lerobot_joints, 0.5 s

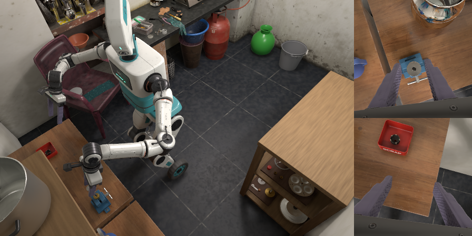R joints 72 39 -58 110 60 -97 -129, 539 -158 977, 45 7 -89, 17 -99 0, 82. L joints 83 56 -56 79 -100 96 11, 582 392 1037, 33 -11 -94, -15 -99 6, 46. Torso joints 336. Base. Camera 516 990 2040, -36 -50 -79, -76 64 -5
{"right_j1.pos": 71.6, "right_j2.pos": 38.8, "right_j3.pos": -58.3, "right_j4.pos": 110.4, "right_j5.pos": 60.2, "right_j6.pos": -97.0, "right_j7.pos": -129.5, "right_grip.pos": 64, "left_j1.pos": 82.7, "left_j2.pos": 56.4, "left_j3.pos": -55.8, "left_j4.pos": 79.2, "left_j5.pos": -100.5, "left_j6.pos": 96.2, "left_j7.pos": 10.9, "left_grip.pos": 36, "t1.pos": 335.8, "forward.pos": 0.0, "left.pos": 0.0, "turn_left.pos": 0.0}

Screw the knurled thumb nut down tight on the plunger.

{"right_j1.pos": 71.6, "right_j2.pos": 38.8, "right_j3.pos": -58.3, "right_j4.pos": 110.5, "right_j5.pos": 60.2, "right_j6.pos": -97.0, "right_j7.pos": -129.5, "right_grip.pos": 64, "left_j1.pos": 86.8, "left_j2.pos": 46.4, "left_j3.pos": -57.7, "left_j4.pos": 65.5, "left_j5.pos": -105.4, "left_j6.pos": 107.1, "left_j7.pos": 64.7, "left_grip.pos": 36, "t1.pos": 335.8, "forward.pos": 0.0, "left.pos": 0.0, "turn_left.pos": 0.0}
